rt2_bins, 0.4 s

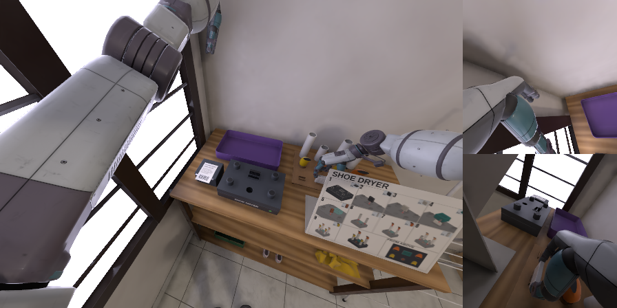R 568 -494 70, -15 6 -99, 38 92 -1, 30, tips 22 22 153, 22 91 155, 9 54 88. L 924 46 549, -26 23 -94, -96 -4 26, 119, tips 21 14 152, 30 -130 154, 6 -130 154. Base. Camera 133 -4 711, 69 -3 -72, -5 -100 0

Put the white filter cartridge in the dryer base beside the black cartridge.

0 130 176 162 128 128 128 222 128 129 128 128 127 127 128 128 124 128 128 128 128 128 128 0 128 128 128 128 128 128 128 128 128 128 128 128
